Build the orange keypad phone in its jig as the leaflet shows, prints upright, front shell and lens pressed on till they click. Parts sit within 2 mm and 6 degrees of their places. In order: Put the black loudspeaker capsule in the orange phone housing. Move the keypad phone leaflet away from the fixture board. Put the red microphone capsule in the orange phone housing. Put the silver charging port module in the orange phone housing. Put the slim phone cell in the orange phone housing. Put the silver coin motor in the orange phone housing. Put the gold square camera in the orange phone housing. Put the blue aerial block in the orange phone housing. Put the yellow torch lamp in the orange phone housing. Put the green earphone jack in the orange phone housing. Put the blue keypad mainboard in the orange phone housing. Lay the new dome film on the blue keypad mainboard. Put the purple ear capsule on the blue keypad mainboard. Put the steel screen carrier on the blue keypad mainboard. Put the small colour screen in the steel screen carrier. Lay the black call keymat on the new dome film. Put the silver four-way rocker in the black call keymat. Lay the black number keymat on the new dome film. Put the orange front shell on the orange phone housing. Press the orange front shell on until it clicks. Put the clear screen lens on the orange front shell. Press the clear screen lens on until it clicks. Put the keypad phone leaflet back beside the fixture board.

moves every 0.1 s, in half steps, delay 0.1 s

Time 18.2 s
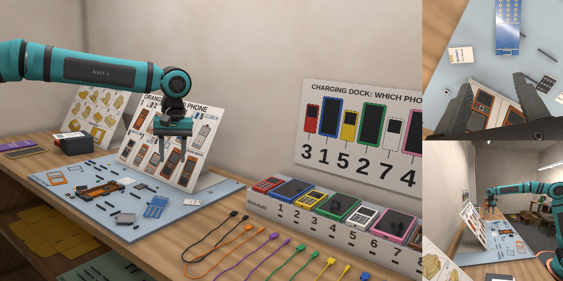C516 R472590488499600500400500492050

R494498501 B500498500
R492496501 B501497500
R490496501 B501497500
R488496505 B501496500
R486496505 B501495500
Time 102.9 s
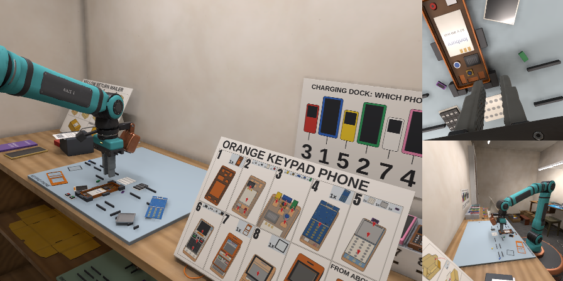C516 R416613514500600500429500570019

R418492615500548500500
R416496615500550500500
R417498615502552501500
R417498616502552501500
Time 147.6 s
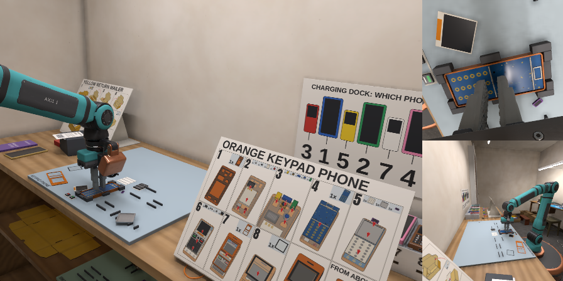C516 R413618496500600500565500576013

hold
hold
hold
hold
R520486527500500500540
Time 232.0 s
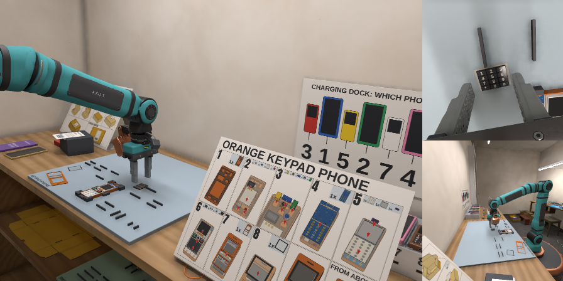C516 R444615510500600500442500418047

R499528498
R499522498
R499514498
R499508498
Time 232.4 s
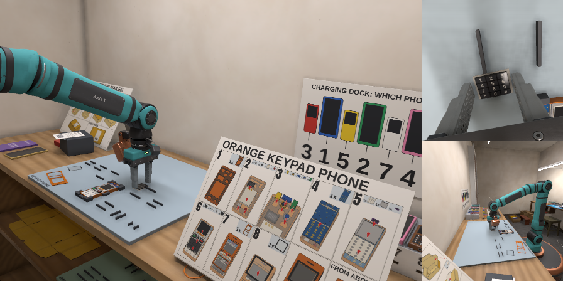C516 R444620509500600500442500418047

hold
hold
R499498498500500500497
hold
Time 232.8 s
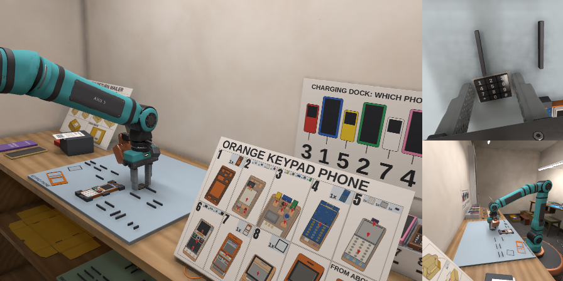C516 R444622509500600500442500418047

R499498498500500500497
hold
R500498500500500500497
hold
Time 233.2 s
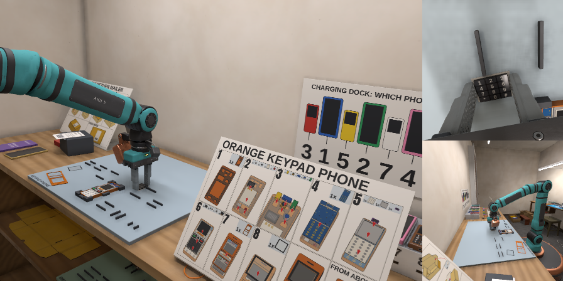C516 R444622509500600500442500418041

R499498498500500500497
R499498498
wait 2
R499496498502500499495
R499492498
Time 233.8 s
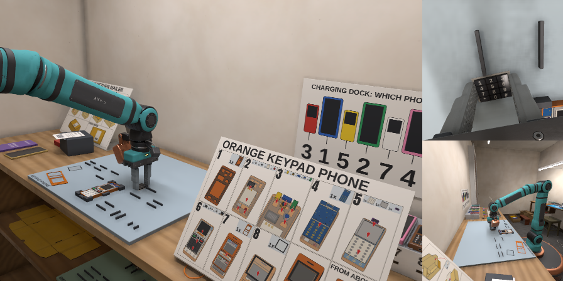C516 R444622509500600500442500418039

R499482498
R496472498500498500500
R484464492500490500500
R467458481500478500500
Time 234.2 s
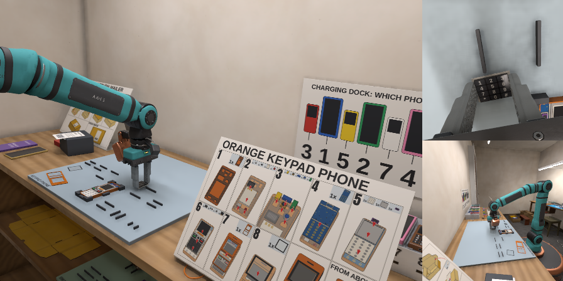C516 R444619509500600500443500418039

R441458467500454500500
R421462458500428500500
R414474454498404501500
R415484455498390501500
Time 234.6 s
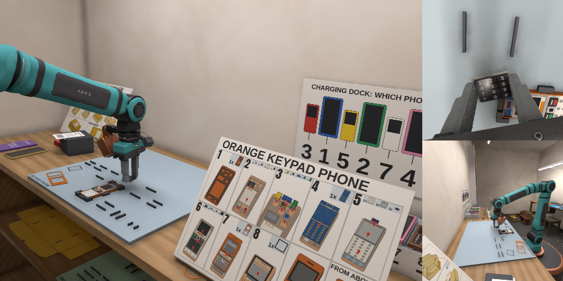C516 R434613504501600500469500405039

R420494458499382502500
R423498458500380502500
R422504456500384502500
R421512457500392500500
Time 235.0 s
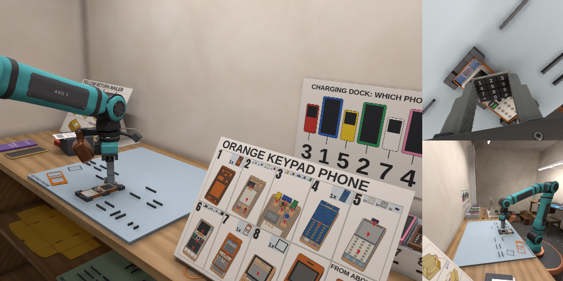C516 R421612497500600500535500407039

R430524462500416500500
R441530469500442500500
R463524481
R480512488499486501500
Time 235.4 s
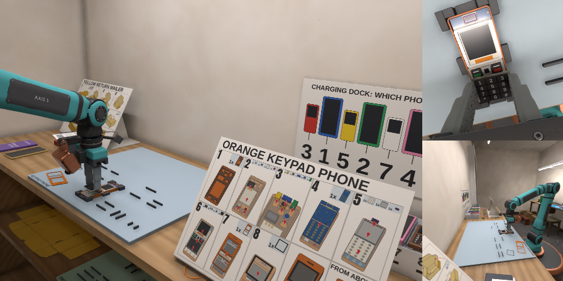C516 R410616491500600500574500433039

hold
hold
hold
R500508500506500498500
R501514502509500498500
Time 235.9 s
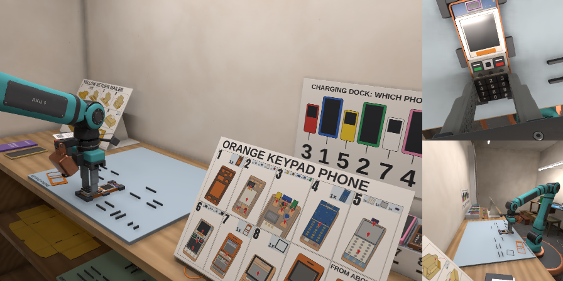C516 R408617491500600500576500435039

R501514502509500498500
R500508500
hold
hold
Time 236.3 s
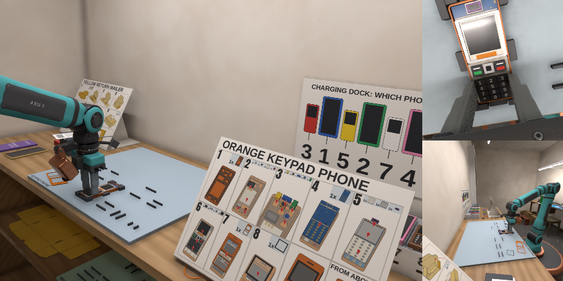C516 R408619491501600504576502435039

R499500496
R499500493
hold
hold
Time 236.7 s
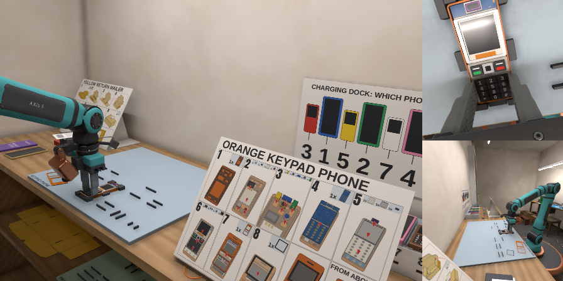C516 R408619490501600504576502435039

hold
R499500498497500500500
R499500498494500500500
R499502498494500500500
hold
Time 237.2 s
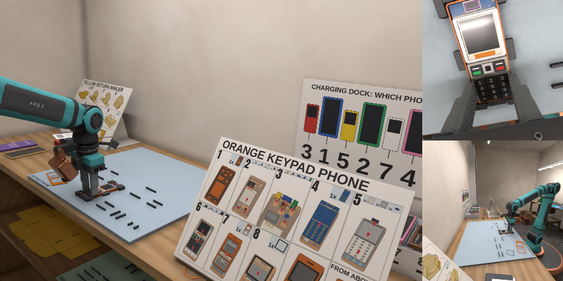C516 R408619490501600503576501435039

R499500498498500501510
R499500498500500500504
hold
R500498500
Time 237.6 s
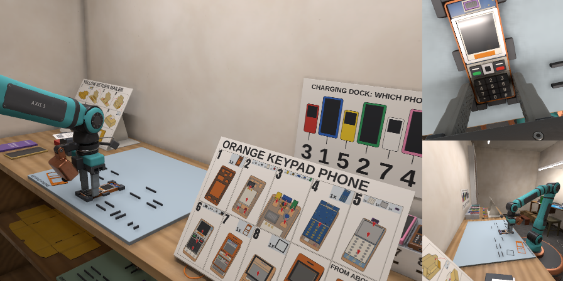C516 R408620490501600501576500435048

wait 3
R499496498
R499492498
R499488498
R499486498
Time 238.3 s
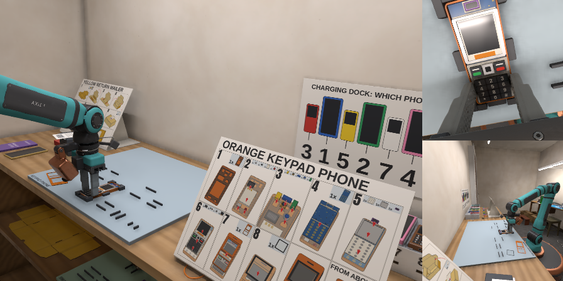C516 R408619490501600501576500435043

R499484498
R499484498
hold
hold
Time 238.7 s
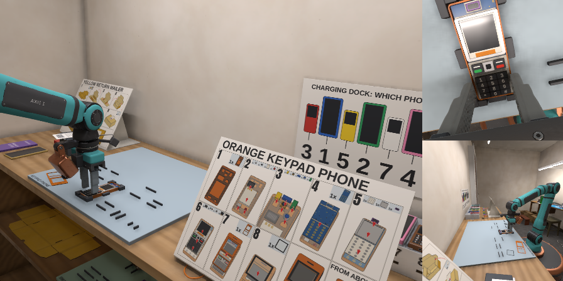C516 R408617490501600501576500435043

hold
hold
R471484519500522500514
R446470538500544500500
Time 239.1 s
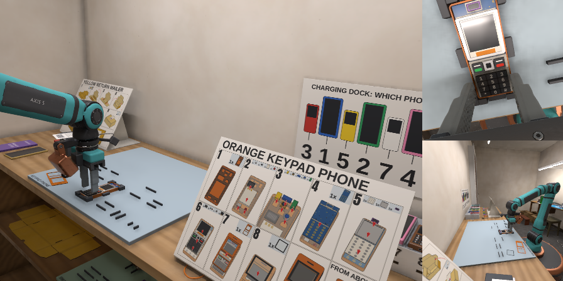C516 R408616490501600501576500435043

R426470553500572500500
R423478557501594501500
R424488555500608503500
R428494553502616504500
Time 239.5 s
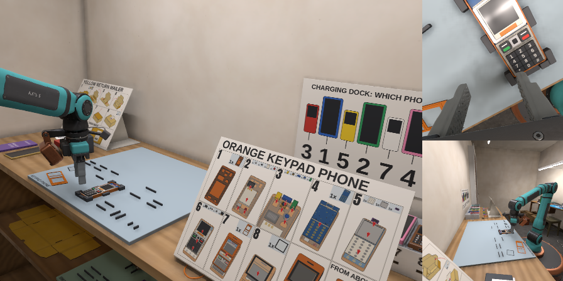C516 R397612499502600500543499409057

R430496551501618503500
R429498550502620502500
R429498551502620502500
R427500554502622502500
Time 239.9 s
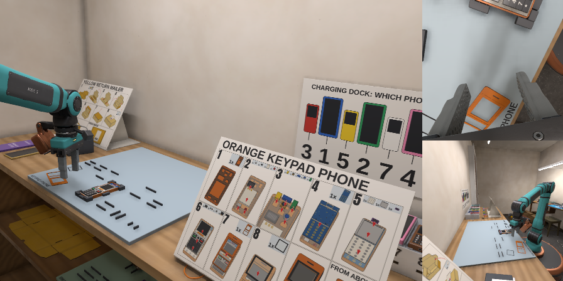C516 R385612508501600500476500403057

R427506552501616502500
R428518551501596502500
R438524544501570502500
R458520527501540501500
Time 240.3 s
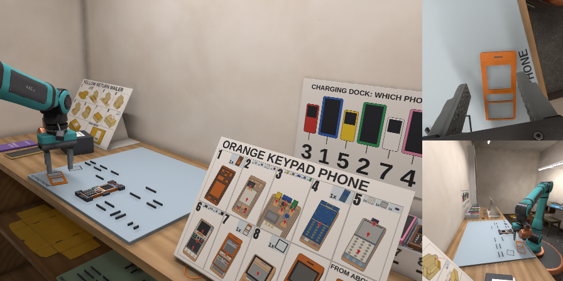C516 R373614517501600499424500435057

hold
hold
hold
hold
hold
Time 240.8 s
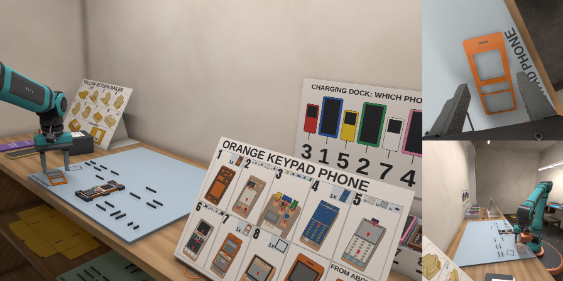C516 R370616519500600500416500445057

hold
R501498498
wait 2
R502508497
R502520497
R502528497
R501528498
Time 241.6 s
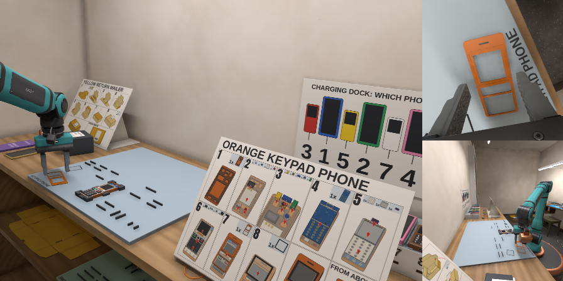C516 R370617519500600500416500445057

R501520498
R499514497
hold
R498504499
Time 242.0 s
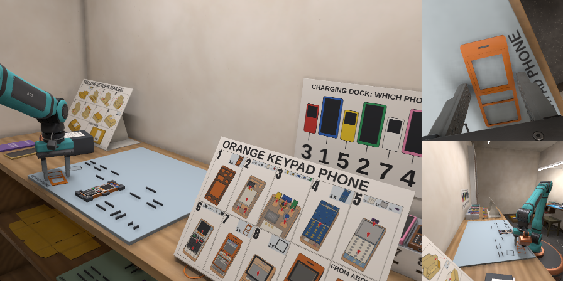C516 R370622519500600500416500445057

hold
R501500498500500500496
R501498498
R501498498500500500496
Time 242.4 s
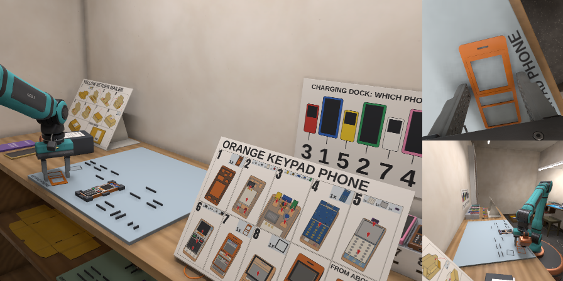C516 R370622519500600500416500445057

R501498498500500500496
hold
R499498497500500500496
hold
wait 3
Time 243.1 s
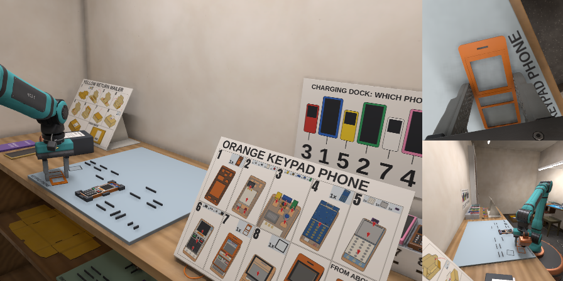C516 R370622519500600500416500445050

R501496498500500500505
R501490498
R509472494500494500500
R522452488500486500500
R552444472500460500500
R579446460500432500500
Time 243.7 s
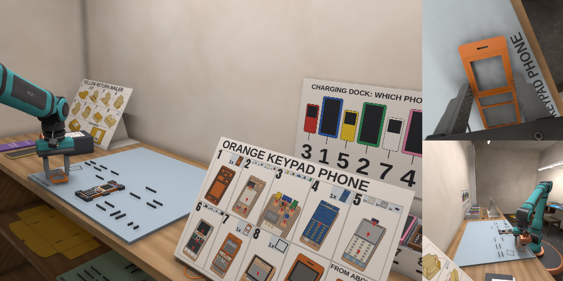C516 R371619519500600500418500443050

R591462455500408500500
R590480457501392499500
R585492457500384497500
R583496460499380498500
